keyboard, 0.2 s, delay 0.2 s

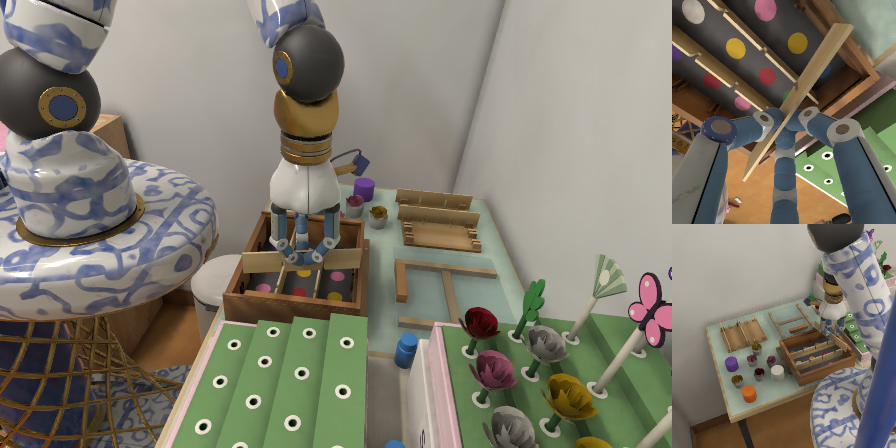R -19 343 436, 1 100 0, 15 0 -99, 0, tips 0 -9 146, 6 4 145, -5 4 146. Base. Camera 1247, 4 55 83, 100 -8 0

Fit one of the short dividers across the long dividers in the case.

> z23
